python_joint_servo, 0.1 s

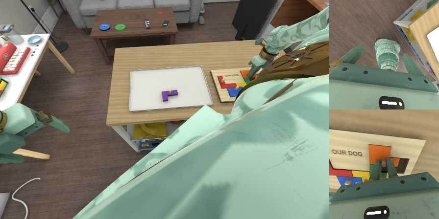R joints 42 92 -95 58 147 -51 -22, 182 -739 34, 0 0 -100, -29 -96 0, 18. L joints 72 36 -63 122 134 -142 135, 388 143 237, 0 0 -100, 0 -100 0, 110. Torso joints 351. Head -41 62. Camera 109 -42 588, 35 -31 -88, -66 -75 0
right.servo_j([0.740, 1.606, -1.665, 1.016, 2.560, -0.898, -0.388])
right.gripper.move(0.018)
left.servo_j([1.248, 0.630, -1.096, 2.124, 2.347, -2.487, 2.351])
left.gripper.move(0.110)
torso.move(0.351)
head.move(-0.721, 1.083)

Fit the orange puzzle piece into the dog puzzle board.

right.servo_j([0.738, 1.601, -1.666, 1.011, 2.564, -0.896, -0.391])
right.gripper.move(0.025)
left.servo_j([1.249, 0.629, -1.097, 2.124, 2.348, -2.487, 2.351])
